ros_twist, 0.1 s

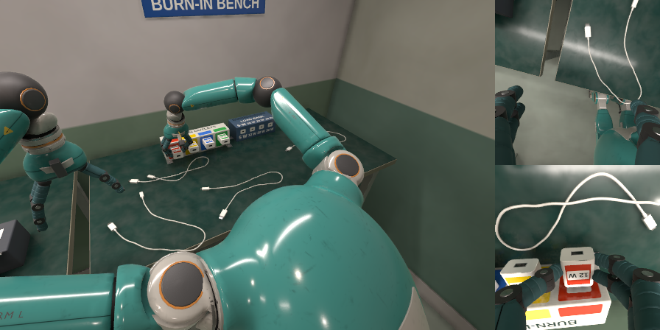R 663 -34 69, 28 1 -96, 19 98 6, 33, tips 0 -25 145, 12 26 146, -12 25 146. L 391 301 224, -1 0 -100, 0 -100 0, 126, tips 0 75 145, 12 -74 147, -12 -74 147. Base. Camera -93 260 600, 59 -52 -62, -65 -76 2

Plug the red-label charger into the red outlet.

right_twist: {linear: {x: 0.017, y: -0.001, z: -0.001}, angular: {x: 0.00, y: 0.00, z: 0.00}}
right_gripper: {position: 0.018}
right_thumb: {thumb_x: 0.000, thumb_y: 0.000, thumb_z: 0.000}
right_index: {index_x: 0.000, index_y: 0.000, index_z: 0.000}
right_middle: {middle_x: 0.000, middle_y: 0.000, middle_z: 0.000}
left_twist: {linear: {x: 0.000, y: 0.000, z: 0.000}, angular: {x: 0.00, y: 0.00, z: 0.00}}
left_gripper: {position: 0.126}
left_thumb: {thumb_x: 0.000, thumb_y: 0.000, thumb_z: 0.000}
left_index: {index_x: 0.000, index_y: 0.000, index_z: 0.000}
left_middle: {middle_x: 0.000, middle_y: 0.000, middle_z: 0.000}
cmd_vel: {linear: {x: 0.000, y: 0.000}, angular: {z: 0.00}}
